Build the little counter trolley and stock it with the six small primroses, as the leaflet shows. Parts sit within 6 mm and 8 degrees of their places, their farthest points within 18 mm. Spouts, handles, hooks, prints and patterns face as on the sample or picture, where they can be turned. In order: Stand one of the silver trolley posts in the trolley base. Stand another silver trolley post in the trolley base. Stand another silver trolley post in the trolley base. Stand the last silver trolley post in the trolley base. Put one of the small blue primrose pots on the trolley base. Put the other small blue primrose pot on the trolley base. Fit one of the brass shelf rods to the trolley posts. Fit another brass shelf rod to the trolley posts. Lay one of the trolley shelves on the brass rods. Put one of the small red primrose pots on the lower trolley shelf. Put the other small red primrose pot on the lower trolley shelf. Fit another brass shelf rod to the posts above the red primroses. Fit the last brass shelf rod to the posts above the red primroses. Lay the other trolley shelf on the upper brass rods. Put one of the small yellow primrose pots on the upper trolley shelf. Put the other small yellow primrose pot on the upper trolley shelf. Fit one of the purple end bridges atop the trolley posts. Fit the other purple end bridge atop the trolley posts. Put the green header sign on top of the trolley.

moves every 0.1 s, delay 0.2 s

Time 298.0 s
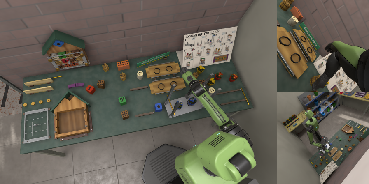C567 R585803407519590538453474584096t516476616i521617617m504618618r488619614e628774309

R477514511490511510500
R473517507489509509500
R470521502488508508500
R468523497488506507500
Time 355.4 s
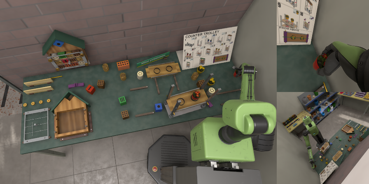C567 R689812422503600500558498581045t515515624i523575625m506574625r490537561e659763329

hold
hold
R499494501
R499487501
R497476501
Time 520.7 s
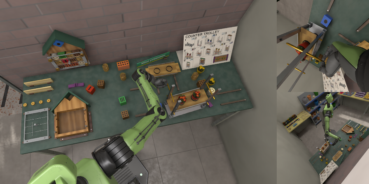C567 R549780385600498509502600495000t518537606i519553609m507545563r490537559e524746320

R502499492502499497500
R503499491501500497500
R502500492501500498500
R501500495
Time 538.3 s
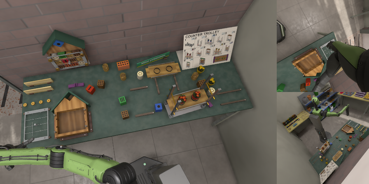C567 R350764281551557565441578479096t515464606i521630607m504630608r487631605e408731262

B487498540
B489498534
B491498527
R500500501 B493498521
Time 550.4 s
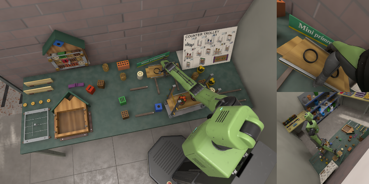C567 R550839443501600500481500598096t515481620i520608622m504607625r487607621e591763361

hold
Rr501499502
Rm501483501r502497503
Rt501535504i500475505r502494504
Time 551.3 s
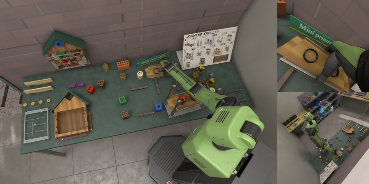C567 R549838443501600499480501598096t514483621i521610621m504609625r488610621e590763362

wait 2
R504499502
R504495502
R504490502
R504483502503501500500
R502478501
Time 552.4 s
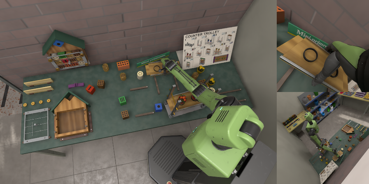C567 R550827443502600502482498598096t518483621i521611621m504609625r488609622e597765360

R500488499500500499500
hold
R500498500500500500500
hold
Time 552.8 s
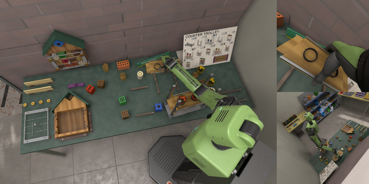C567 R550822443503600503482498598096t518483621i521611621m504609624r488609622e599765360

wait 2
R496495501
R492490503
R486480505500500501500
R481470506501500502500
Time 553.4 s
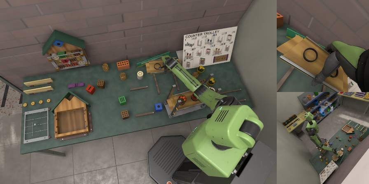C567 R549820444503600503483498598096t518483621i521611621m504609624r488609622e598764360

R477461507
R475456508501500502500
R475452508501500502500
R477451506501500502500
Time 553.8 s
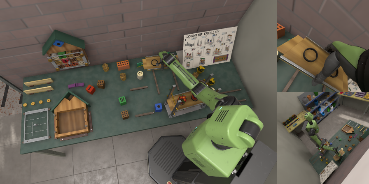C567 R541807447501600504483496598096t518483621i521611621m504609625r488609622e592761364

R479450504500500502500
R481449503500500502500
R484447502500500502500
R486447500500501502500
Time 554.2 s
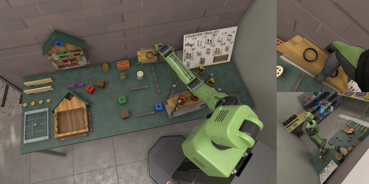C567 R532789449498600504483495598096t518483621i521611621m504609625r488609622e586756368

R488447498500501503500
R490446497500501503500
R493446495500501502500
R495446493499501502500
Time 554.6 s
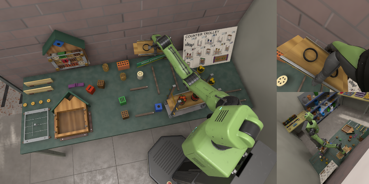C567 R525764450494600505484494599096t518483621i521611621m504609625r488609622e578747374

R498448492499501502500
R500451491499501502500
R501459491499501502500
R502467492499501502500
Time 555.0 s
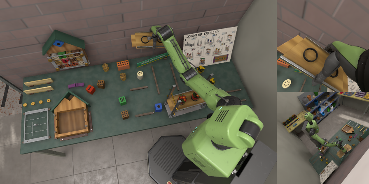C567 R524741447491599504486495599096t518483621i521611621m504609625r488609622e572738379

R502477494
R502486496500501501500
R501493498
hold
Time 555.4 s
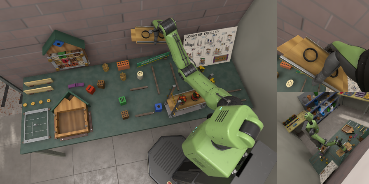C567 R524729444489599503487495599096t518483621i521611621m504609625r488609622e570733381

hold
hold
B498500500
B491500500
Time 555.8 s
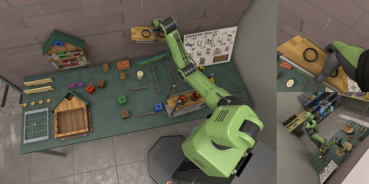C567 R524728444488599504488495599096t518483621i521611621m504609625r488609622e570733381

B480500500
R502498497500500500500 B469500501
B460500502
B452500502
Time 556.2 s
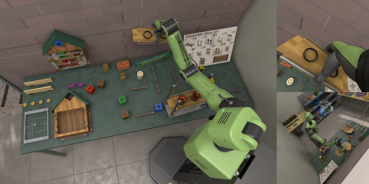C567 R530728439488599503488496599096t518483621i521611621m504609625r488609622e576733376

B445500502
B439500502
B435500501
B432500501
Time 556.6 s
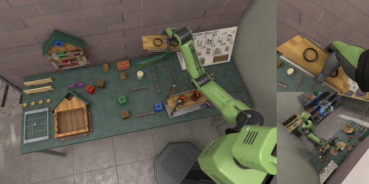C567 R546728423488599503488495599096t518483621i521611621m504609625r488609622e593733361

B431500501
B432500501
B435500501
B439500501
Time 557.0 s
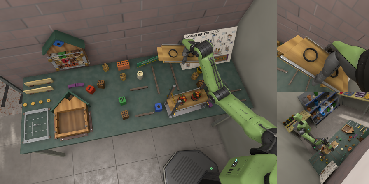C567 R568728403488599503487495599096t518483621i521611621m504609625r488609622e614733341

B444500501
B451500500
B459500500
B469500500
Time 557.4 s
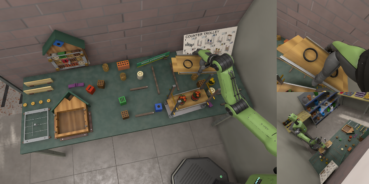C567 R586727387488599503487495599096t518483621i521611621m504609625r488609622e632733325

B479500500
B489500500
R498501502
hold
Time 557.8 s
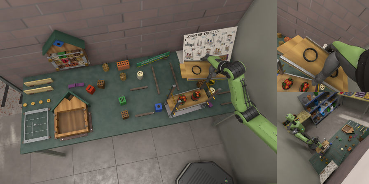C567 R593727380488599503487495599096t518483621i521611621m504609625r488609622e639733318

hold
hold
hold
hold
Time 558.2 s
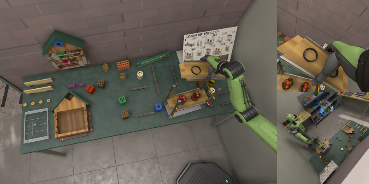C567 R593728381488599503487495599096t518483621i521611621m504609625r488609622e639733318

hold
hold
R499502497500499499500
R499504493500498499500
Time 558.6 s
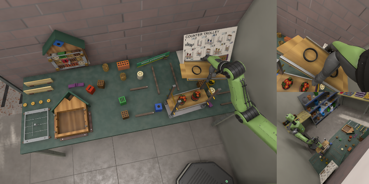C567 R593728381488599503487495599096t518483621i521611621m504609625r488609622e639733318

R496509487501495498500
R493513482502493498500
R491516477502492498500
R489515474502491499500
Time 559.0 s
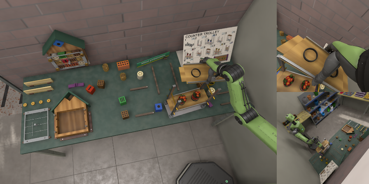C567 R592731377490599504482495598096t518483621i521611621m504609625r488609622e639736317

R489511475502492500500
R490506479501494501500
R492502486501496502500
R495501492
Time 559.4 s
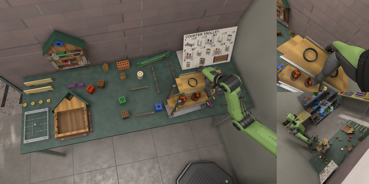C567 R587737366490599506470492595096t518483621i521611621m504609625r488609622e639745310

R497500496
hold
hold
R500499499500500500500
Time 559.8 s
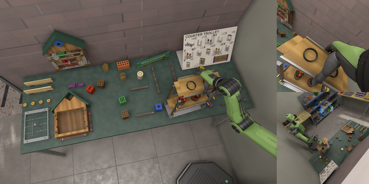C567 R586737364489599506468491594096t518483621i521611621m504609625r488609622e638746308

hold
R500499500
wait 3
R500503500
R500508500
R500512500
R500512500501499500500
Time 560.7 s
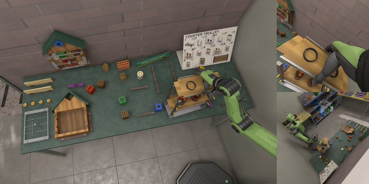C567 R586738364489599506468491594096t518483621i521611621m504609625r488609622e639747308

R499510500
R500508500500500500500
R500506499
R500505499
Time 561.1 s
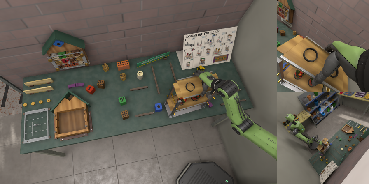C567 R586743364489599507467490594096t518483621i521611621m504609625r488609622e640750306

R499504498
R499504498
R500505499
R500505499
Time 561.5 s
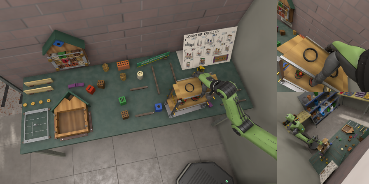C567 R585746364489599506468490594096t518483621i521611621m504609625r488609622e641751305

R500505500500501501500
R500505500
R500505500
R500505500
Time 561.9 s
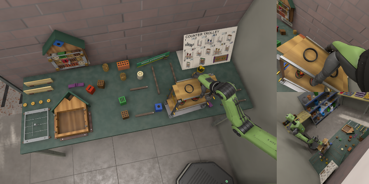C567 R585748364488599506468490594096t518483621i521611621m504609625r488609622e642752305

R499505500
R500505500
R501504499
R502503499500500499500
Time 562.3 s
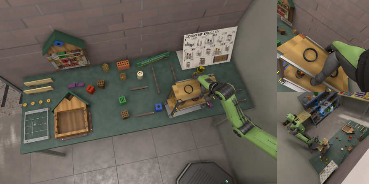C567 R585751364488599506468490594096t518483621i521611621m504609625r488609622e643754304

R503502499501499499500
R503501499501499499500
R502502499
R501504500
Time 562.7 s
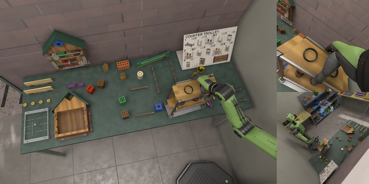C567 R586752364489599507468490594096t518483621i521611621m504609625r488609622e644755303

R500505500500500499500
R500504500
R499503500499500499500
R499502500
